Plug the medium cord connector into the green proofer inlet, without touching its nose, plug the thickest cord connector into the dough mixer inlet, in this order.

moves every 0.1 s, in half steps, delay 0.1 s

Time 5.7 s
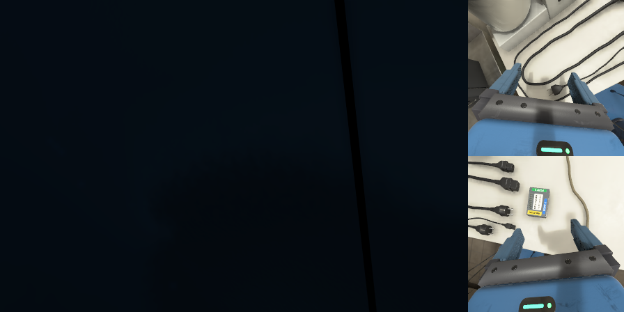C522 R518555412455586525547499588094e563522322 L425555336468577555593535504094e496522245

hold
B500498500
B501493498
B502486496
B503478495
B504471493
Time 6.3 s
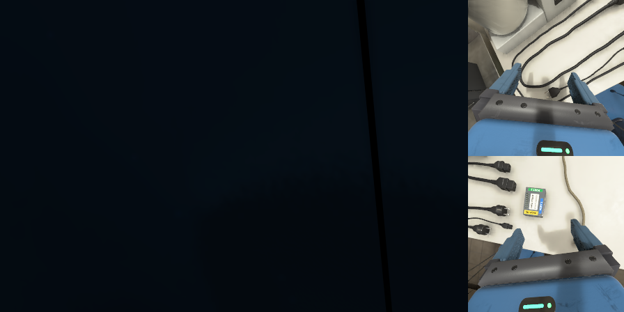C522 R521555415456586526548498588094e565522324 L427555340469577556594535504094e498522248

B506465491
B506459490
B507453489
B507449488
B507446487
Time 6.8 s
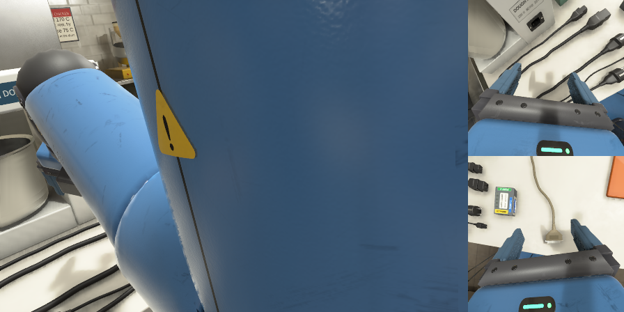C522 R540555434457586527551499586094e579522340 L443555363471577557594535500094e509522266

B508443486
B509440485
B509438485
B508438485
B508438485
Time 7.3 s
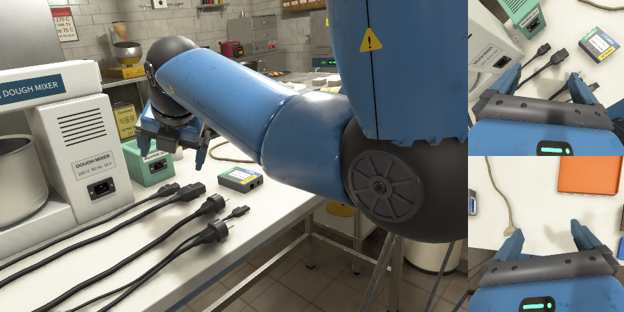C522 R568555461458586530556499583094e601522364 L468555395474577558593535495094e527522294

B508439485
B508441486
B508444487
B508447487
B507451488
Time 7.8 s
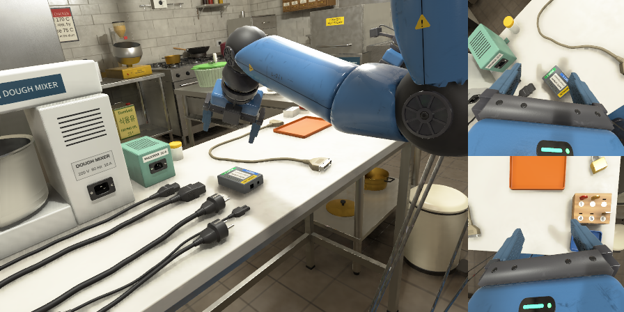C522 R599555485460586532560499580094e626522387 L494554425477577560593535490094e548522321

B506456489
B505462491
B505468492
B504475494
B503482496
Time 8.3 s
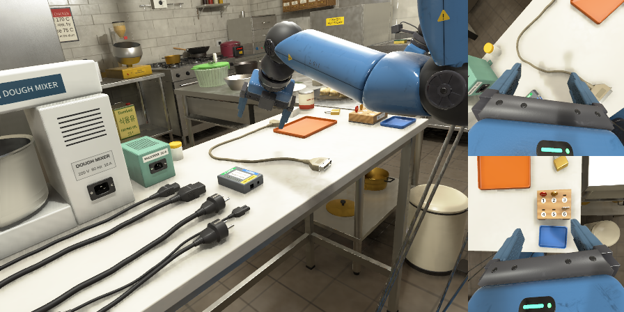C522 R619555501461586533563499577094e644522402 L513554444479577560592536486094e564522339

B502489497
B501495499
hold
hold
hold
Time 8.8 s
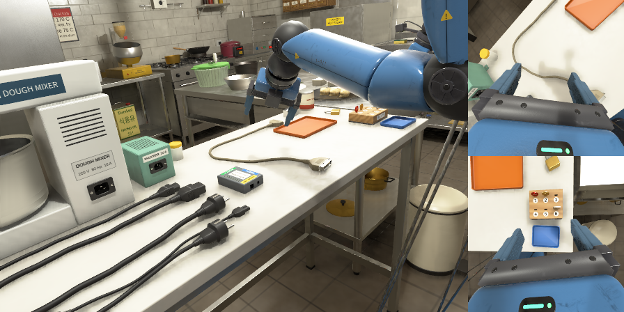C522 R623555503461586533564499577094e649522406 L516555447480577561592535486094e568522344

hold
hold
L491500494496500504460
L477500483492502511460
L458500471486504517460
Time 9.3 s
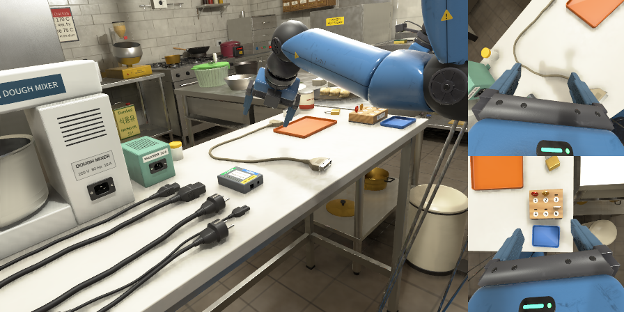C522 R623555503461586533564499577094e648522406 L514555446478578559591538485094e568522344

L441502460479506522500
L429504456474508525500
L423508453471508522460
L418512449469512518470
L414516448468516510500
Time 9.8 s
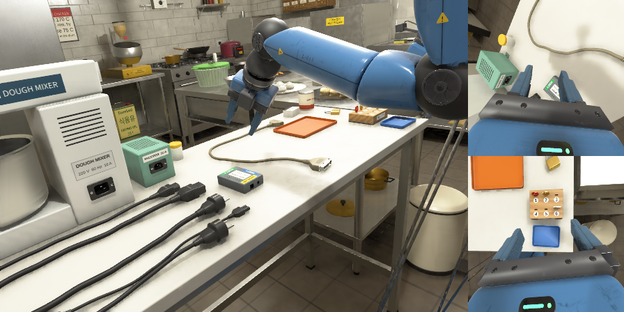C522 R623555503461586534564499577094e648522406 L496556435466584543581549468045e567523348

L413520449468516502500
L416524452469518495500
L420530456470520488500
L424530460473518482500
L430530463476518476500
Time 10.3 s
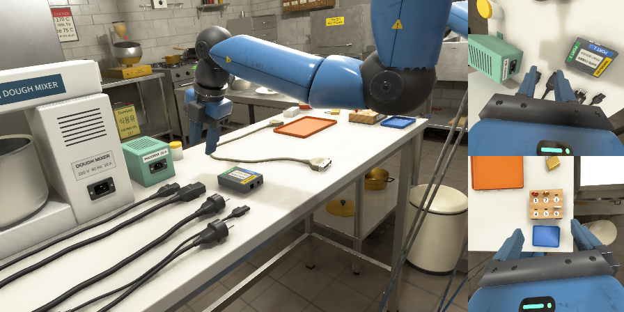C522 R623555503461586534564499577094e648522406 L473563422476594523574534442037e554523362

L437530467480518475500
L443528473484516473500
L450524474485514472500
L463518481490512479500
L477510489494508486500
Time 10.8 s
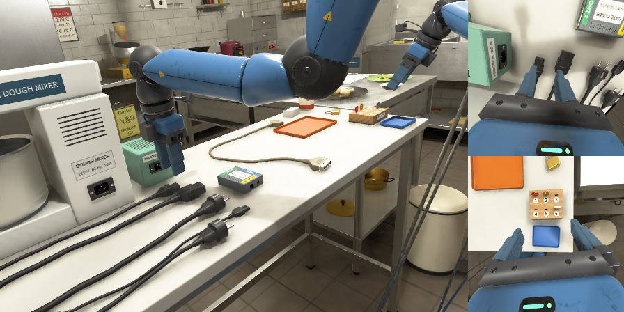C522 R623555503461586534564499577094e648522406 L457571413503600509568505427037e529517373

L491504494
hold
hold
L500498500
L499500501
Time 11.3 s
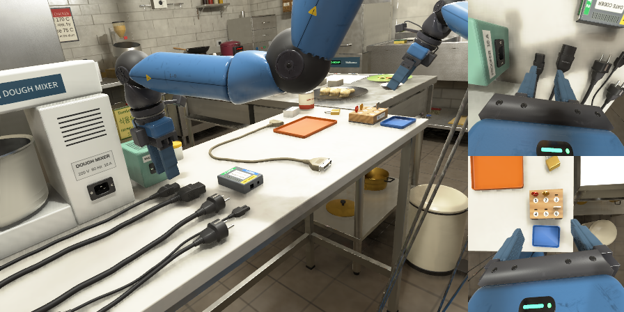C522 R623555503461586533564499577094e648522406 L455572412507599507566500425037e523514375

L493510504
L487520504499500499500
L482534507
L480542509
L489542506
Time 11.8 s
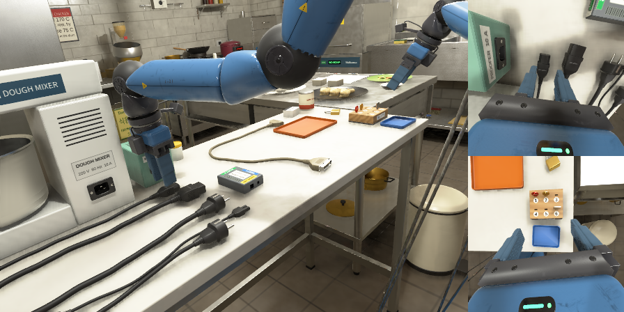C522 R623555503461586534564499577094e648522406 L452578414508599506566499425037e520512376

L494536503
L497524500
L500512500
hold
hold
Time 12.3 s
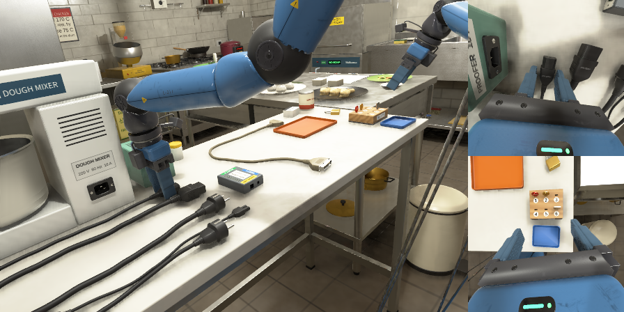C522 R623555503461586534564499577094e648522406 L451585415508599506566500425037e517511378

L500500500500500500463
hold
hold
hold
hold
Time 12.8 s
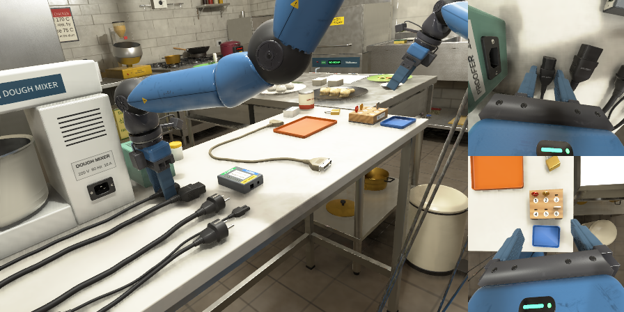C522 R623555503461586533564499577094e648522406 L451585415508599506566500425032e517511378

hold
hold
hold
L501486499500494500500
L504474499500486500500
L507468501500478500500
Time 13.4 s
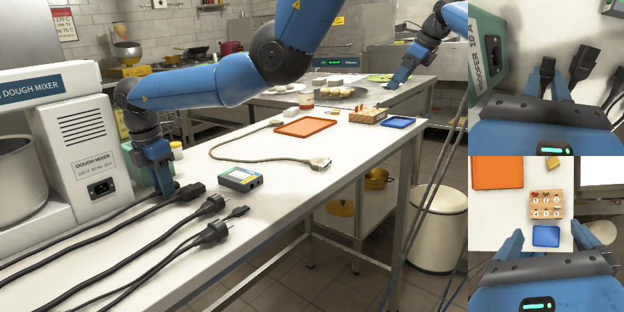C522 R623555503461586533564499577094e648522406 L451583414507600507569500428026e518511377

L509468503500470500500
L509476503500464500500
L509486506500462500500
L507494507500462500500
L507496507500462500500
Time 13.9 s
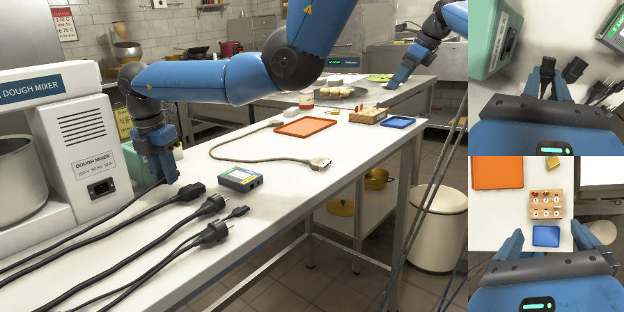C522 R623555503461586533564499577094e648522406 L453577415505600509588500453026e522513376

L507494507500462500500
L509494506500462500500
L507494504500462500500
L506494506500462500500
L504496504500462500500
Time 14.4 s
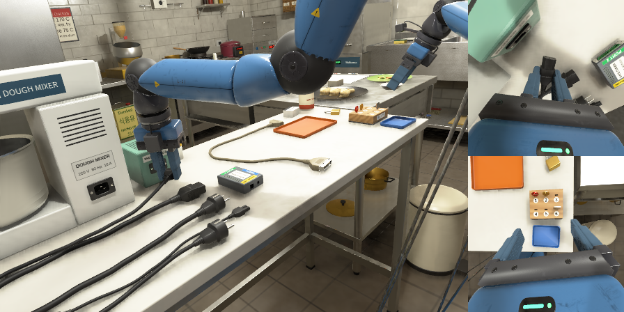C522 R623555503461586533564499577094e648522406 L455576417501600510599500488026e525515375

L504500504500462500500
L504500504500462500500
L503500503500462500500
L503500503500462500500
L501500504500462500500
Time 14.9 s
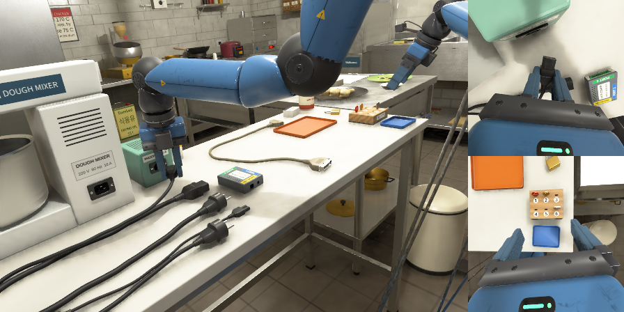C522 R623555503461586533564499577094e648522406 L456576418498599510597500524026e528516375

L501500504500462500500
L503500503500460500500
L503500503500462500500
L503500503500464500500
L503500503500472500500
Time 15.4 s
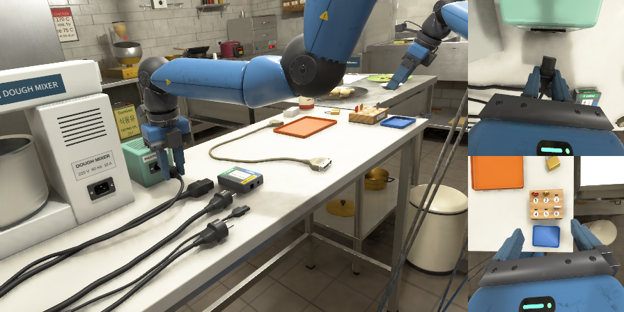C522 R623555503461586533564499577094e648522406 L456576419494599508582500557026e529517375

L503500500500480500500
hold
hold
hold
L493500510
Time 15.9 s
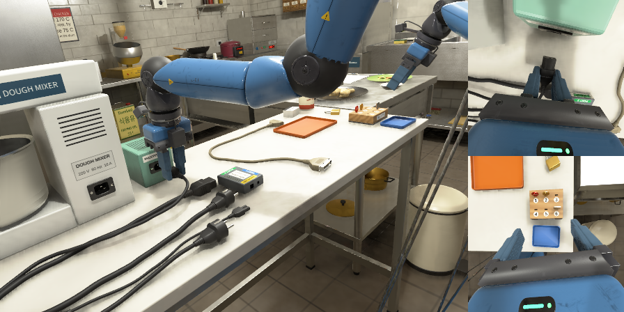C522 R623555503461586534564499577094e648522406 L457576419493599508575500567026e530517375

L485500519499498499500
L476500527
L471500530
L476498524
L483498517
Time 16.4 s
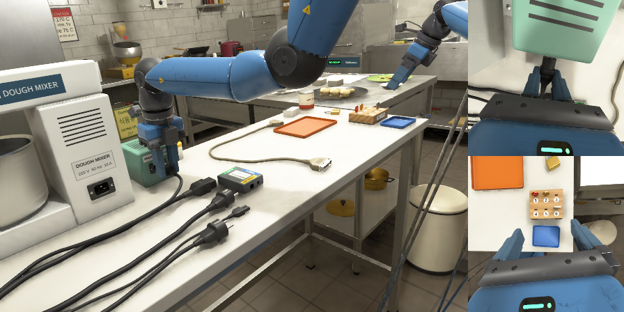C522 R623555503461586533564499577094e648522406 L451577425494600507574500567026e524513379

L492498511
L490498510
L493502507
hold
hold
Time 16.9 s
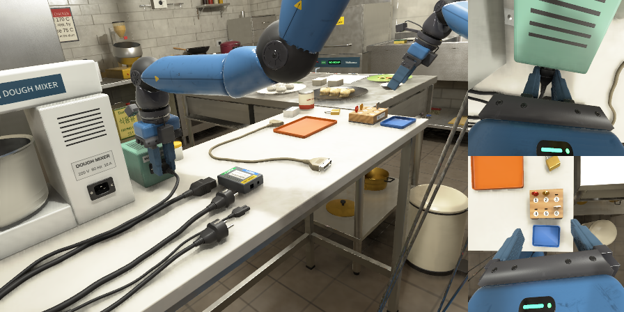C522 R623555503461586534564499577094e649522406 L449576427494600507574500567026e520511382

hold
L492500511
L486500517
L479500524
L478500526
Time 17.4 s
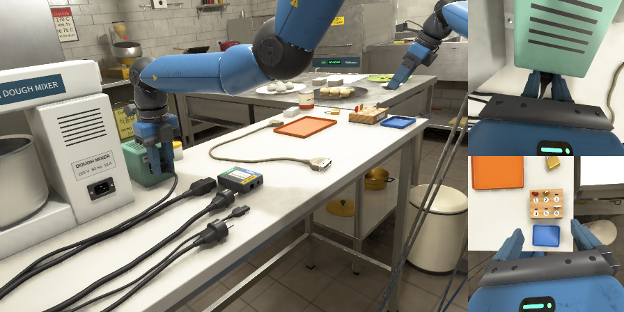C522 R623555503461586534564499577094e648522406 L448576428495600506574500567026e519510383

L474500527
L474500527
L482500519
L490500510
L499500501
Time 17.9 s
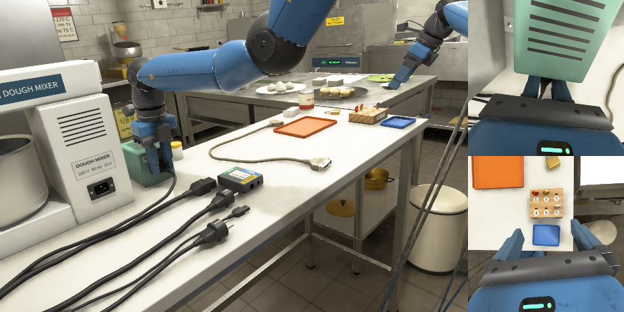C522 R623555502461586534564499577094e649522406 L447576429495600506574500567026e516508385

L506498494
L507498496
L507498496
L507498496501500501500
hold
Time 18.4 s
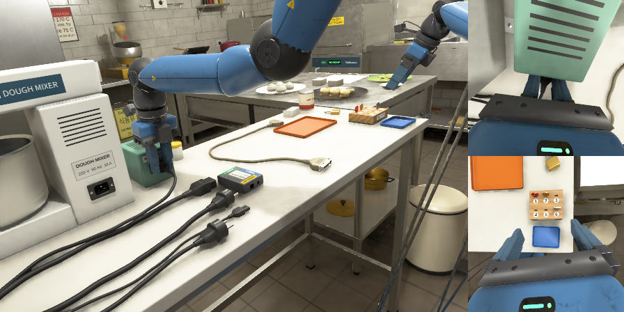C522 R622555503461586533564499577094e648522406 L447577430494600507574500567026e519510383

L507498496500500500522
hold
hold
L508498494500500500500
hold
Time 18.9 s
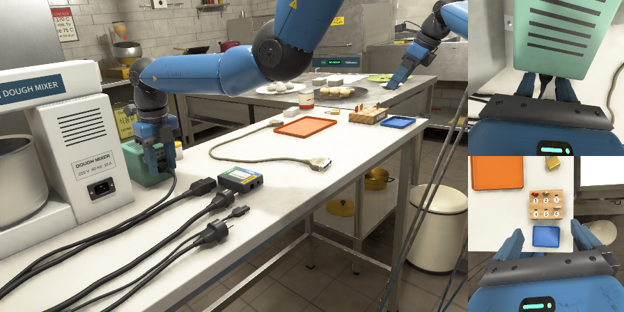C522 R623555503461586533564499577094e648522406 L448576429494600507574500567047e519510383

L500500500
L499498501
L504490496
L511478488
L517464480500504500500
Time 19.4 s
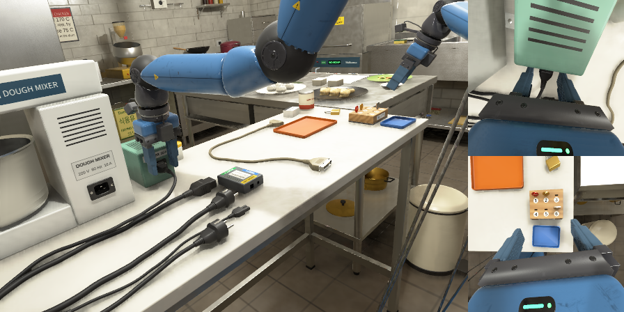C522 R622555503461586533564499577094e649522406 L449575428494600507574500567048e520511382

L522458477501510499500
L524470478504520496500
L522488483506530491500
L518498484506534491500
L518500487506536491500
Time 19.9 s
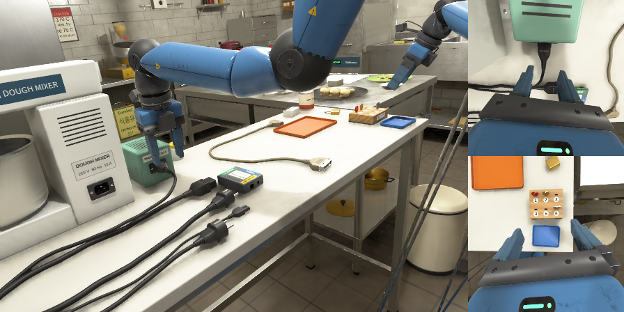C522 R623555503461586534564499577094e649522406 L455567423499599511585495552048e525514377

L518500487508536491500
L518498487510536493500
L518498487510536493500
L518500487510536493500
L517502488511536494500
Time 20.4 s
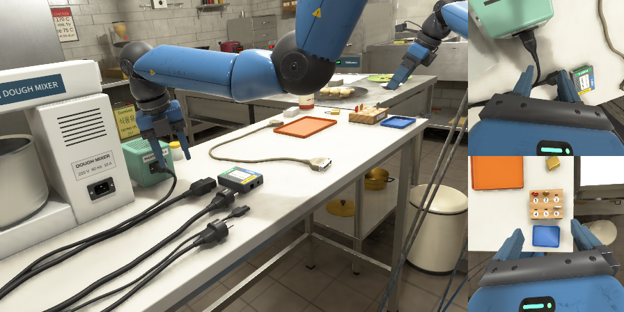C522 R623555503461586534564499577094e648522406 L460567419511598518597485519048e525515374

L517502488513536496500
L515502490513536496500
L515502490513534496500
L514500491514534497500
L514502491515534495500
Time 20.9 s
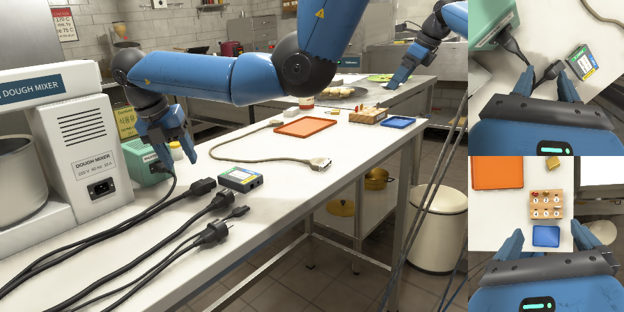C522 R623555503461586533564499577094e648522406 L464568416522595524597481483048e525515372

L514504491517534497500
L513504493518534498500
L514504494518534498500
L511504494518532498500
L510504496518532498500
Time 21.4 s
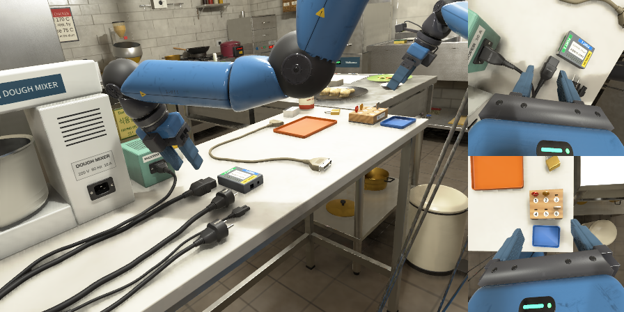C522 R623555503461586533564499577094e648522406 L468569414533589530585485450048e524515370

L510504496520532500500
L510504496521530501500
L510506496520530500500
L507504496517524500500
L504502499511516500500
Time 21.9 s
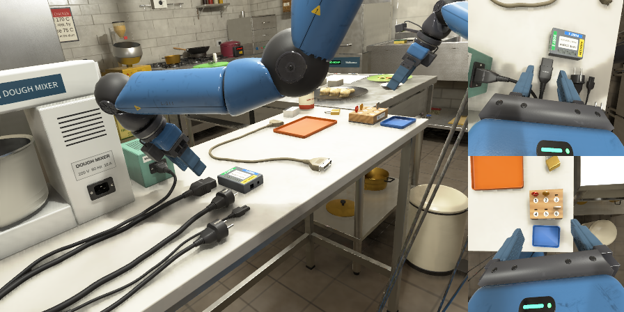C522 R623555503461586534564499577094e648522406 L470571413544583535566497425048e521514369

hold
hold
L501500499500500500500
hold
L500502500
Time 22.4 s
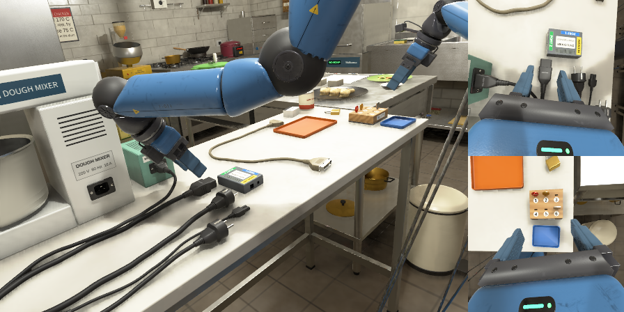C522 R623555503461586533564499577094e648522406 L471571413545582536562500422048e521514369

L501510501499496501500
L506520503499494501500
L509534503499494501500
L507544501500494503500
L504542501
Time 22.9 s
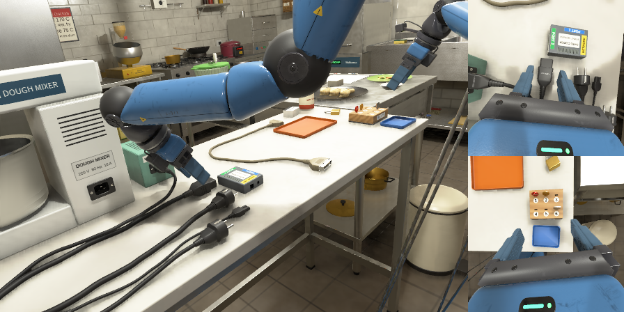C522 R623555503461586533564499577094e648522406 L472577413543582537566500424048e522515369

L500534500
L500522500
L500512500
hold
hold
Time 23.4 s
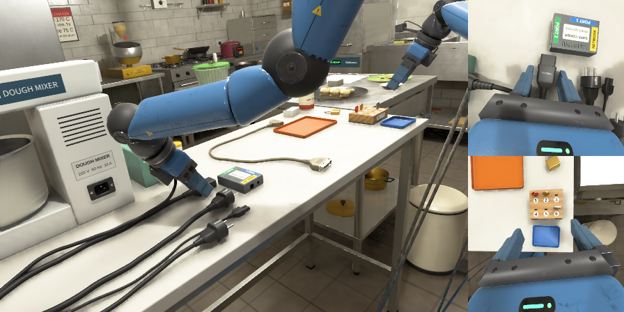C522 R623555503461586534564499577094e648522406 L472584413542582538566500425048e522514369

L501502499500500500460
L500502500499500499460
L500500500499500499460
L500500500500500500460
L500500500500500500466
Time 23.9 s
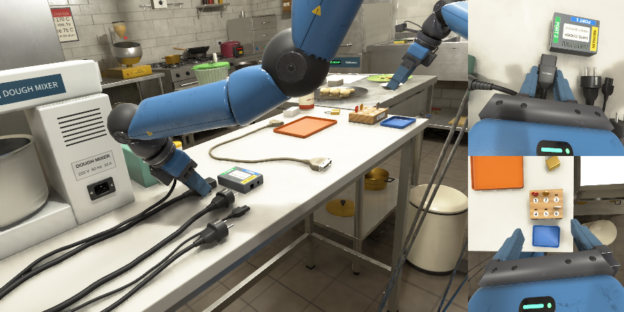C522 R623555503461586533564499577094e649522406 L472584413542583537566500425033e522514369

hold
hold
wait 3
L508494489499492501500
L518490476496486504500
L522488471496484504500
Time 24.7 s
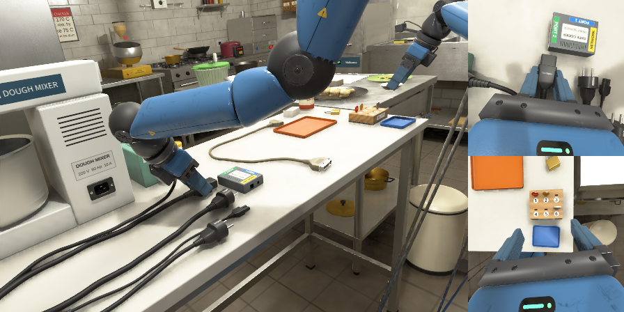C522 R622555503461586533564499577094e649522406 L474583412540583538569500428033e524515368

L519488474496486504500
L512492484497492503500
hold
hold
hold
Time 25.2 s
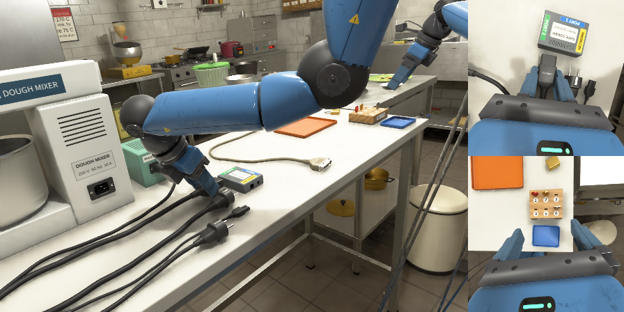C522 R623555503461586534564499577094e649522406 L477581407535585539575500433033e533519365

hold
hold
L500498497
hold
L499500499500498500500
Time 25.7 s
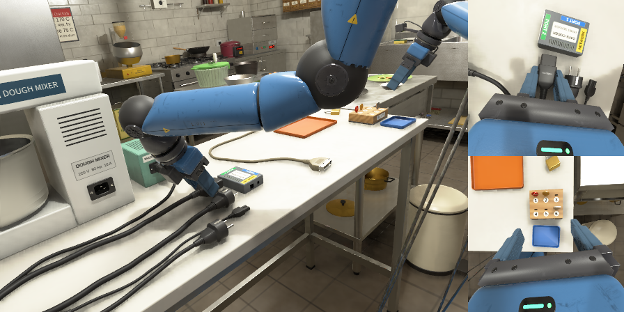C522 R623555503461586534564499577094e648522406 L477581407535585539575500433033e533519365

hold
hold
hold
L499494499496500504500
L497488497492502509500
